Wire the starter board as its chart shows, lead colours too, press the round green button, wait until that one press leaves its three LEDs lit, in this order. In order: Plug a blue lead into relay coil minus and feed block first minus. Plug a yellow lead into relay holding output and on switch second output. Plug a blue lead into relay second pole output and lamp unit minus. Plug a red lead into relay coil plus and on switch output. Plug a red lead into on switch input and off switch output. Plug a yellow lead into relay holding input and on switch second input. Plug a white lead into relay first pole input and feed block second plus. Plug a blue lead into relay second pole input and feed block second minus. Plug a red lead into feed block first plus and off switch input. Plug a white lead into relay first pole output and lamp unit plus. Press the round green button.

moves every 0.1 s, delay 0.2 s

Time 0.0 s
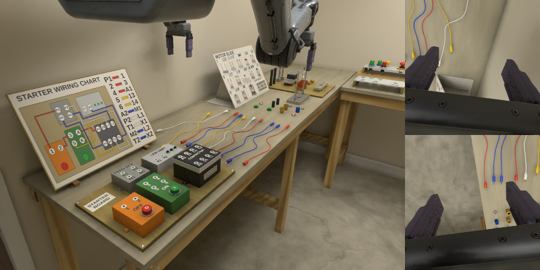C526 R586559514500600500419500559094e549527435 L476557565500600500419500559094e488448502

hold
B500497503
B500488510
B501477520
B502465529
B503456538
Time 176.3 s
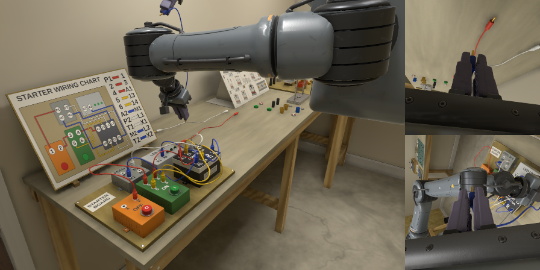C526 R472510486466565432493571570011e573482532 L485597492525586545411502545010e476523387

R507529498494524475500 L498456483
R508531498494526473500 L497457478
R508532498494527474500 L496466469
R508532498494528474500 L495478460499500500500
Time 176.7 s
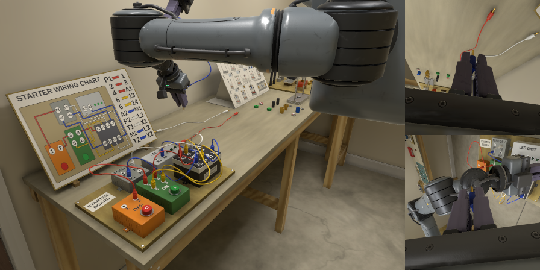C526 R475521485468571437539570560011e573487534 L484580485524586546410502544010e472513378

R509532497494529474500 L494488451
R508532497495530475500 L493494446
R508532498496530476500 L493498443500500500500e496499444
R508531498496531477500 L493498444e499496443
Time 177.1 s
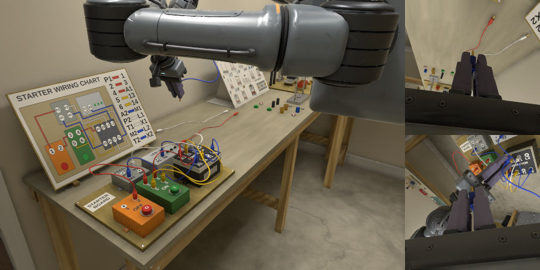C526 R478535484472578444583549526011e572494535 L481571466524586545410501544010e467511358

R508531498496531478500 L493498444499500501500e502499445
R508530498496530479500 L493498444e507500448
R507525498497526483500 L493498447
R505518498498519487500 L494498452
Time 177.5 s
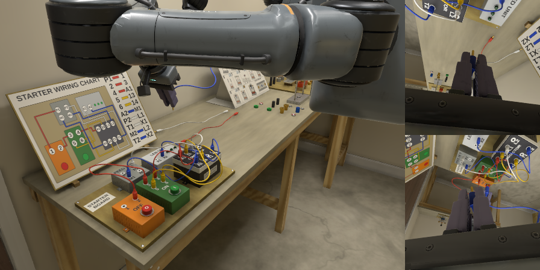C526 R482550483475584452597517480011e570500536 L478570441522586545410500544010e469510333

R503511500499511492500 L496499465
R501504500500505496500 L497499479
R500501501500502499500 L499500490
L499500497500500501500
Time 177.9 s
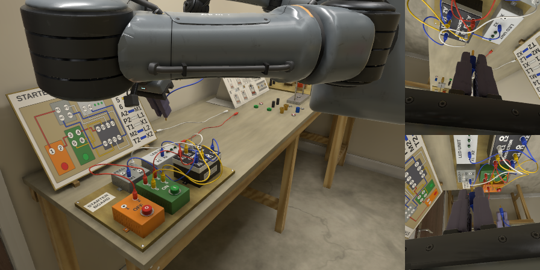C526 R484556482478587455590501457011e569502536 L476569424522587545410501544010e473510319

hold
hold
hold
hold
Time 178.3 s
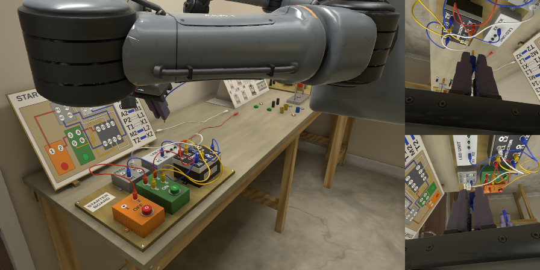C526 R484557483478587456590500456011e569502536 L476569421522587545410500544010e474510317

hold
R503504495500501500500 L496501502500496500500
R506509489500502500500e504502502 L491503505500491500500
R511515481500503500500 L484505508500485500500
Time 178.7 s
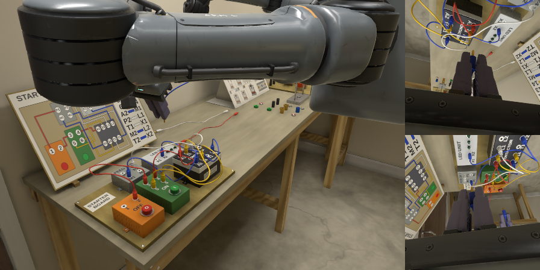C526 R484557482478587456589500455011e570503536 L475569422521587545409500542010e474510317

R515520475499504500500 L477506512500479500500
R518525470499505500500 L473507514500475500500
R518527469500505500500 L473510513500473500500e496503508
R516529472500505499500 L475517512500474500500e496505510
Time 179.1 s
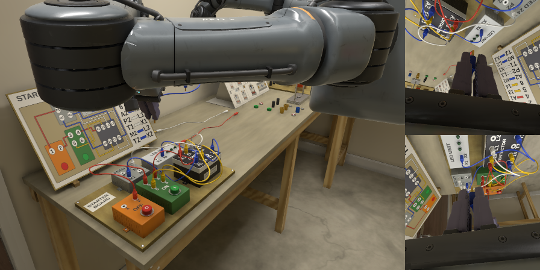C526 R490566471475587457586500450011e572508538 L466572426507587549401500513010e473513319

R514531477499504499500 L479526510500477501500
R511535483500503500500 L485538507500480501500
R507537488500503500500 L491547505501483500500
R505538492500503500500e498516498 L494551503501486500500
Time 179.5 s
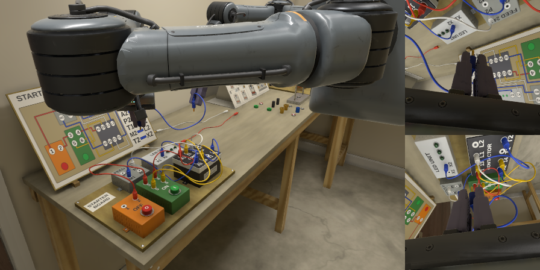C526 R496578462473587458583499445011e572514538 L457581430491587549402500481010e471515323

R503536495500503500500e499516498 L496549502500489501500
R502533497e500518498 L498542501500493501500
R501529498e500516498 L499534500500496500500
R500520499 L500523500
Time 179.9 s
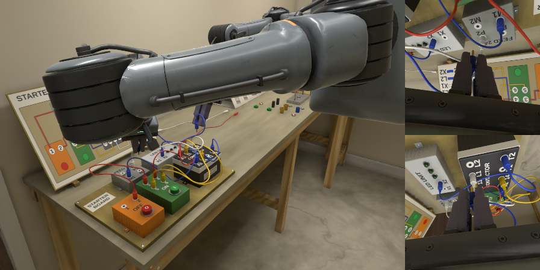C526 R498594458472587460581499441011e571522537 L454602432481587546408500462010e471526327

R500512501 L499513500
R500505500 L500506500
hold
R500500500
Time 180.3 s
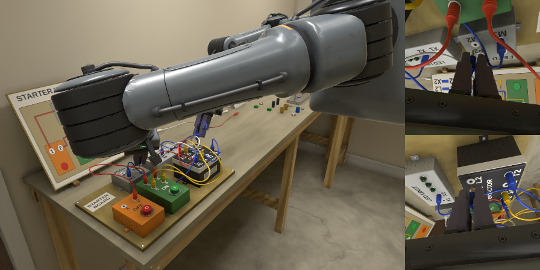C526 R498602458472587459581499441011e571527536 L454611432480587546408500460010e472531328

hold
hold
R499503499 L498503499501500500500
R498507499 L497506499501500501500
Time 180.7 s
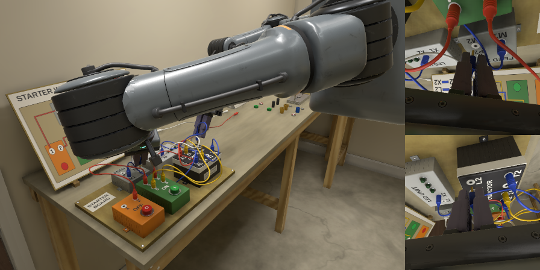C526 R498603458472587459581499441011e571527536 L454611432480587546408500460010e472531328

R499508499 L498507498501500501500
R500506500 L499506500
R500505500 L500506500
R501504500 L501505500
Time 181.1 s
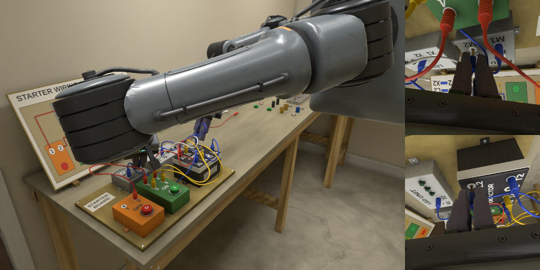C526 R498605458472587460581499441011e570528536 L453613431479586547408500460010e473532327

R501503500500500499500 L500504499499500500500
hold
hold
R501504500 L501505498
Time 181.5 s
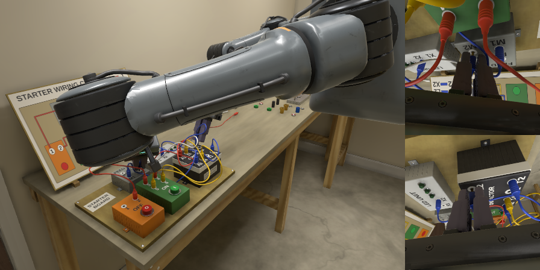C526 R498606458472587459581499441011e570529535 L454614432480586547408500460010e473533327

R502507501501500499500 L501509498499500499500
R503509501 L502513496498500499500
R505511501502500498500 L503514495497500499500e499501505
R506512501 L504516494496500498500
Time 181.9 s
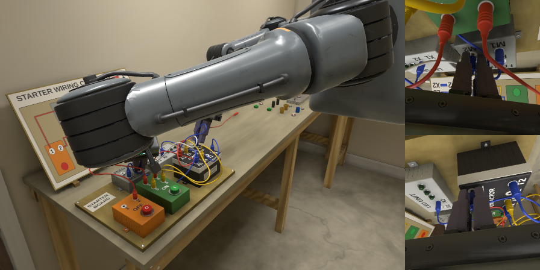C526 R498607458472587459581499441011e570530535 L454615432480586547408501460010e473534327

R506511502502500497500 L504516493
hold
L504512494
R503506501501501499500 L502508497498499500500
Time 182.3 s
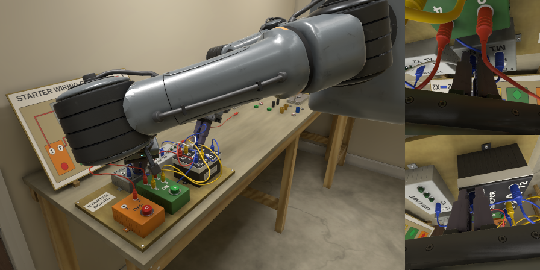C526 R498608458473587459581498442011e570530535 L454617432480586547408501460010e473534327

R501502500500501500500 L500503499500499501500
R500501500500500500500 L499502500
hold
hold
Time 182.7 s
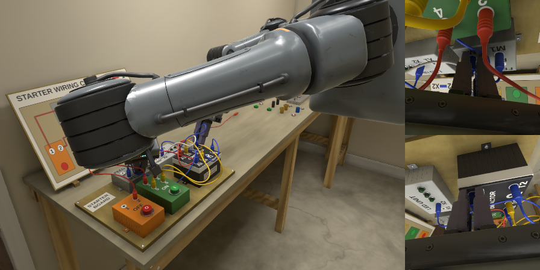C526 R498608458472587459581499441011e570531535 L454617432479585548408500460010e473534327

L500500500500500500500
hold
hold
hold
R500501500500500500510 L500500500500500500510
R500501500500500500507 L500500500500500500508
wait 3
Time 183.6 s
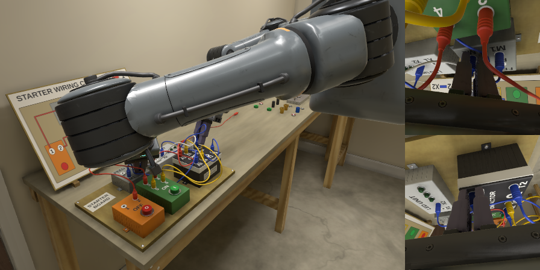C526 R498608458472587459581499441011e570531535 L454617432479586547408500460010e473534327

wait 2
R500499501 L500500499
R502495503 L501497497
R504488505 L502489493
R505480508501498501505 L504480491
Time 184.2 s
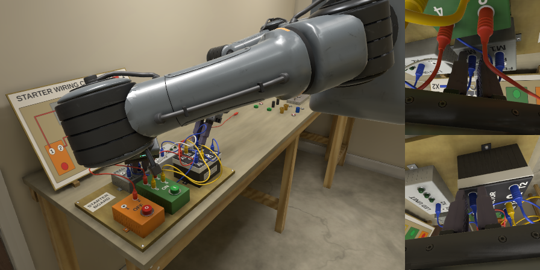C526 R498608458472587459581499441018e571530536 L454616431479586547408500460018e473534326

R504472511502493504500 L504469490
R503466514504486509500 L503458492
R499463514506477514500 L502449495e498473493
R495465515508469518500 L501443499
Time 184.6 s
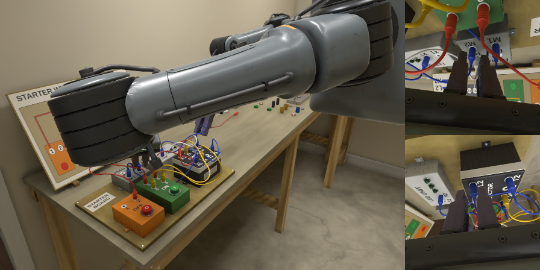C526 R500598462471587459585504448018e576524539 L455605427479586547409500460018e474528321

R492474519510466520500e514483506 L500440500
R490485523511466522500e515488505 L502445502499503500540
R489495526511465523500e514495505 L506458504499507500540
R489502528511465523500e512499504 L510472506499510499540
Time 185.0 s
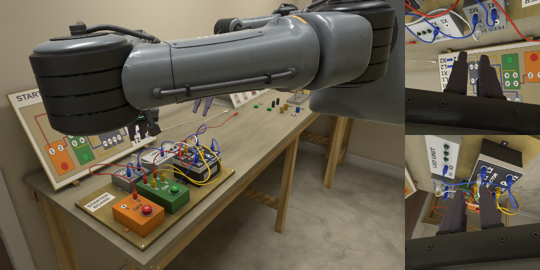C526 R498586469467584456595530486023e581518541 L456583426479585548408500460018e473518320

R489503529512466523500e511498502 L514487506499514499540
R488503528512466524500 L515495508500518500540
R489508527513466524500 L517501508500519500531
R490513526513467525500 L517500508500519500500
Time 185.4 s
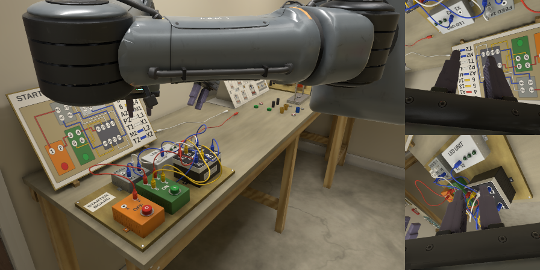C526 R492585483463579451566560546023e588516543 L461570429488586549403500478051e472512321

R490518525513468526500 L516500508500519500500
R490522524514469526500 L517501507499519500500
R490524523515469527500 L517501507499519499500
R491528522515469527500 L516500507500518499500
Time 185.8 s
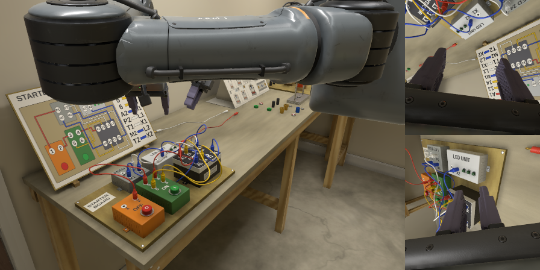C526 R488591494459574446509562578023e588518543 L468570432503586550400500507075e471512325

R492532519515470527500e488506497 L516500506500518500500
R494537515515471527500e486511496 L515500505499516500500
R495541511515473527500e488516494 L511500504499512500500
R497540507513477524500 L507500503500508500500
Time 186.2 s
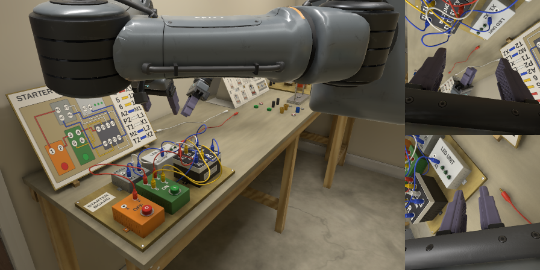C526 R484603502456569443457540581023e585520542 L475570435516587547405500532075e470512329

R498529504510483517500 L503500501500504500500
R499518503506490510500
R499507502503496505500
hold
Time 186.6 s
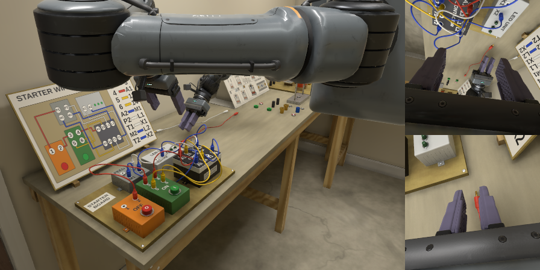C526 R483619506454565439423505564023e579527539 L478570436522587544410501544075e469511332

hold
R500500500
R500502499499501500500
R499505498497501502500
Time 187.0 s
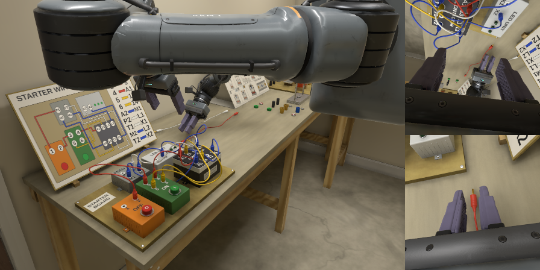C526 R482620506453564439421499561023e578528539 L478570436522587544410501544075e469511332

R499509497494502504500
R499512495491502506500
R499514496491503507500
R499513497495502505500
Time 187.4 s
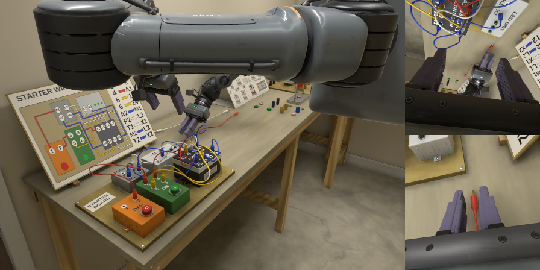C526 R482624505449556435422501563023e579535538 L478570436522587544410501544075e469511332

R500511499498501502500
R499507500
R500505500
hold
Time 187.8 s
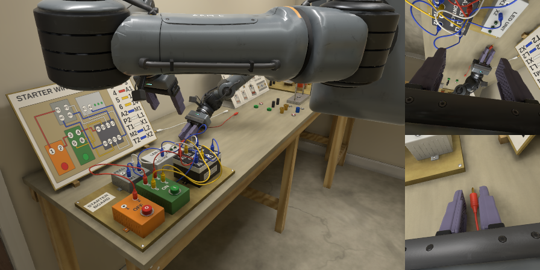C526 R482629504445551434423500564023e580540536 L478570436522587544410500544075e469511332

hold
R500501500500500500478
hold
hold
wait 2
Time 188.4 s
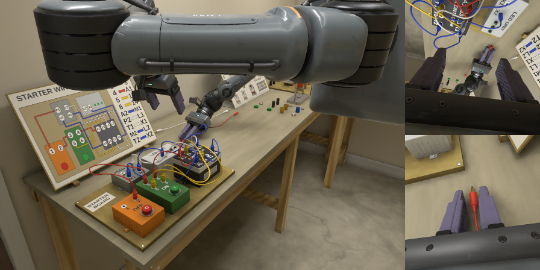C526 R482629504445550434423500564022e580541536 L478570436522587544410501544075e469511332

L501500500
hold
hold
R501495499501500498500 L500500500
R501487499502500497500
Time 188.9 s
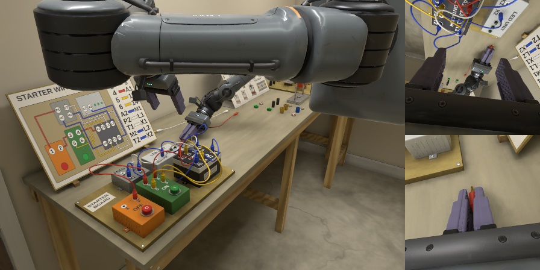C526 R482629504444550434423500564011e579541536 L478570436522587544410500544075e469511332

R498472499501501495500
R496459496499503491500
R494449492496505487500
R493444488493507484500
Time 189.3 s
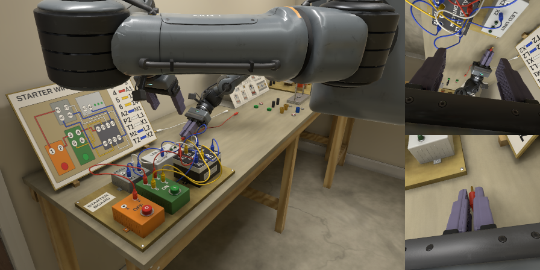C526 R481621504447555435425504566011e582532539 L478570436522587544410501544075e469511332

R491441486491509482500
R490441486490511480500
R490442484489511480500
R490442483490511480500
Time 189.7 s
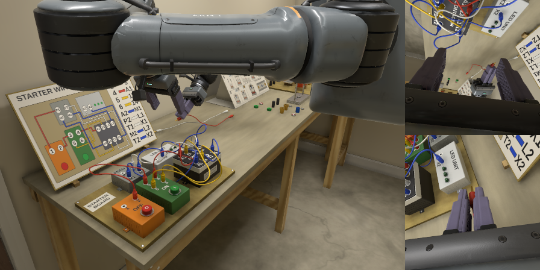C526 R478595498453560435438530572011e582520542 L478570436522587544410501544075e469511332

R491441484490511480500e488474497 L500500502
R491442485490511480500e486474495 L499500507
R491447486491510482500e486478495 L498502517
R493453488493509485500 L498503527
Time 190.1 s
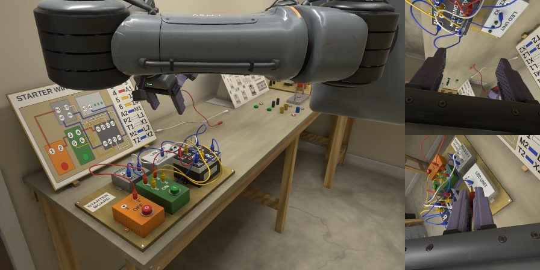C526 R475573492460563434461554575011e579512541 L478570437522587544410501544075e469511332

R495460492495506490500 L497503536
R497468495497503494500 L496504542501501500500
R498475498498502497500 L496505543e501496542
R499477499499501498500 L497506541e502496540
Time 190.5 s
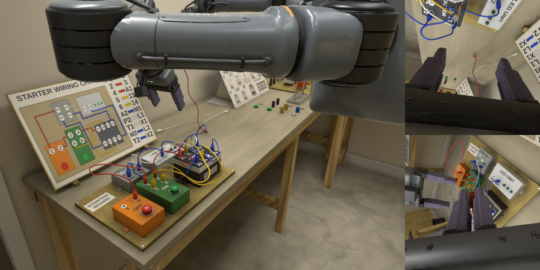C526 R471550487466564431485569571011e573502538 L477571450522587544410501544075e467511348

R500477500 L497509535
R500474500 L498515527
R500464500 L498520518
R500454500 L498524511
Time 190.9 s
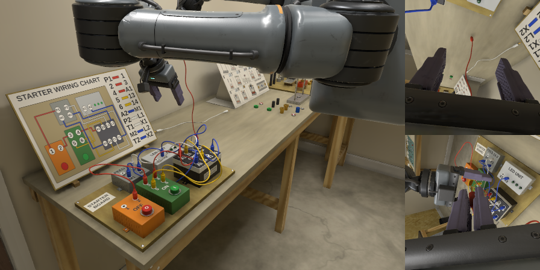C526 R471540486467564431488570571011e573499537 L475574466523587544411501545075e468511361

R499449500 L499525507
R499449500 L500523506
R500459500 L500517504
R500474500 L500511502
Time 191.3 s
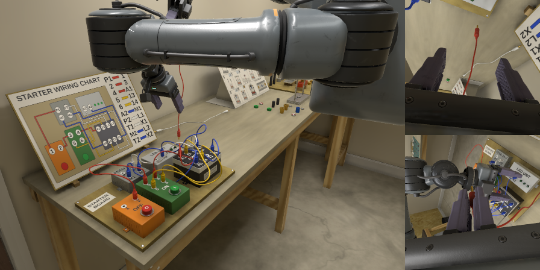C526 R471519486466564431488570571011e571487533 L475585472523587545411500545075e469517369

R500488500 L499505501
hold
L500500500
hold
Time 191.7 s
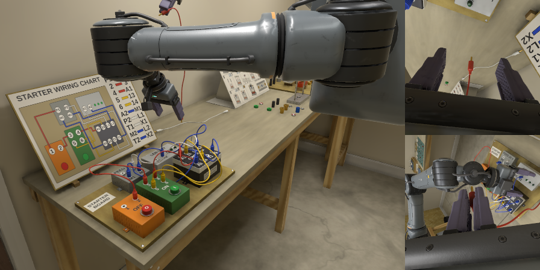C526 R471509486467564431488570571011e570483531 L474590473523587545411500545075e469519369

hold
hold
hold
hold
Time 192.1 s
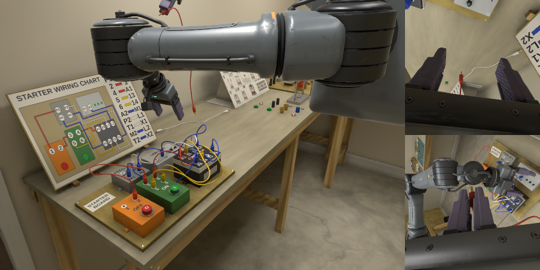C526 R471509486467564431488570571011e570483531 L474590473523587545411500545075e469519369

hold
hold
hold
hold
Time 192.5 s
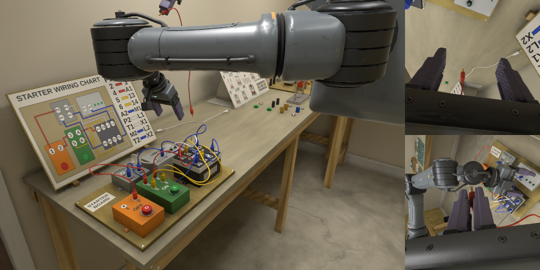C526 R471509486467564431488570571011e570483531 L474590473523587545411500545075e469519369

hold
hold
hold
hold
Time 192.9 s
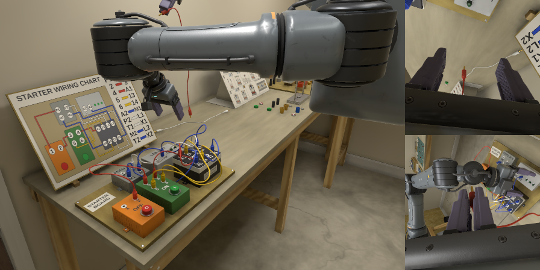C526 R471509486467564431488570571011e571483531 L474590473523587545411500545075e469519369

hold
hold
hold
hold
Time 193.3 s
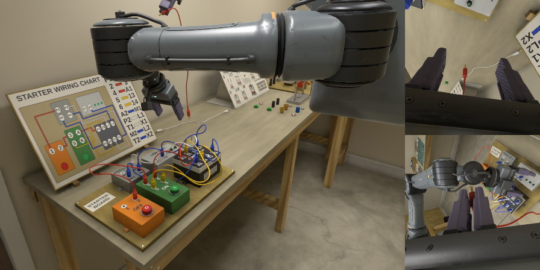C526 R471509486467564431488570571011e571483531 L474590473523587545411500545075e469519369

hold
hold
hold
hold
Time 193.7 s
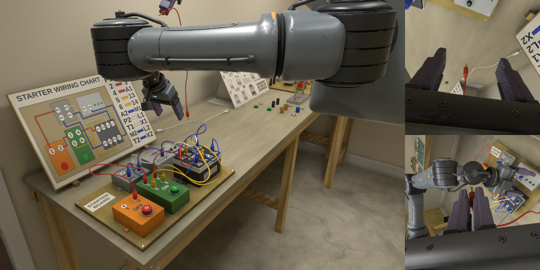C526 R471509486467564431488570571011e571483531 L474590473523587545411500545075e469519369

hold
hold
hold
hold
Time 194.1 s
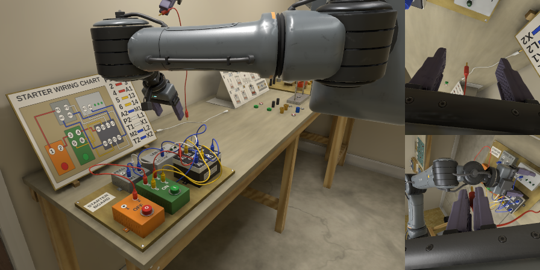C526 R471509486467564431488570571011e570483531 L474590473523587545411500545075e469519369

hold
hold
hold
hold
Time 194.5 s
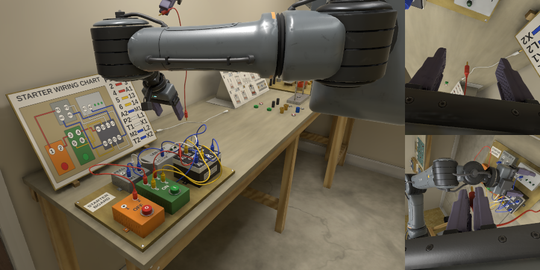C526 R471509486467564431488570571011e570483531 L474590473523587545411500545075e469519369

hold
hold
hold
hold
